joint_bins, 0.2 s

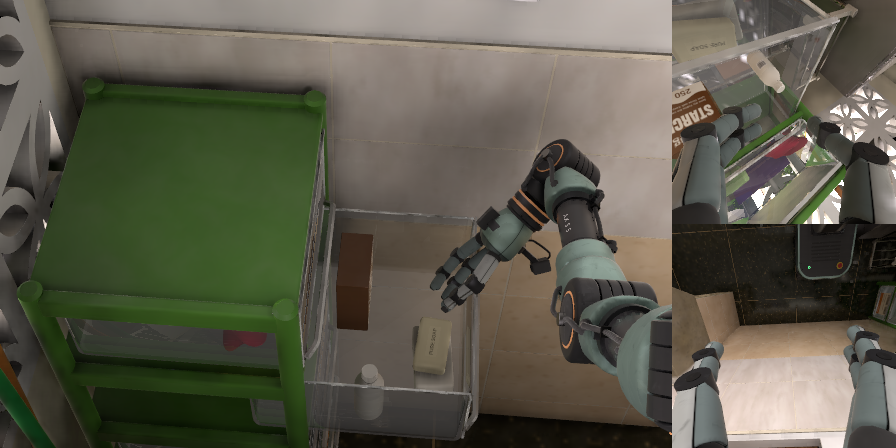R joints 13 120 139 -60 77 132, 314 -327 580, 0 0 -100, 0 100 0, 126, tips 0 -75 146, 12 74 147, -12 74 147. L joints 33 4 43 -41 -110 -15, 445 426 216, -53 63 -57, -78 -9 62, 48, tips 0 33 145, 12 -32 147, -12 -32 146. Torso joints 784. Camera -358 495 1476, 58 6 -81, 9 -100 -1

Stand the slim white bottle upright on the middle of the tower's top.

128 127 128 128 128 128 255 128 128 128 128 128 128 128 128 128 129 137 127 145 128 154 97 128 128 128 128 128 128 128 128 128 128
